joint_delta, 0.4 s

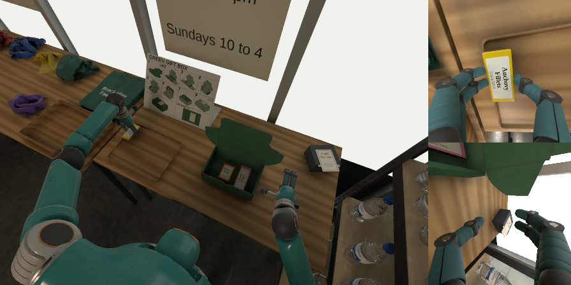R joints 27 36 -16 126 12 -76 37, 541 -221 171, 86 7 -51, 51 3 86, 53, tips 0 -36 145, 12 35 147, -12 34 146. L joints 51 58 -26 52 59 -86 73, 531 556 40, 7 9 -99, -19 -98 -10, 43, tips 0 31 145, 12 -32 146, -12 -26 146. Torso joints 483. Base. Camera 128 -106 904, 51 23 -83, 44 -90 2

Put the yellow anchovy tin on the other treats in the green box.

R499500500500500500500501t500500500i500500499m500500500 L505509505512504483503485t500492498i500503500m500509498 B500500500
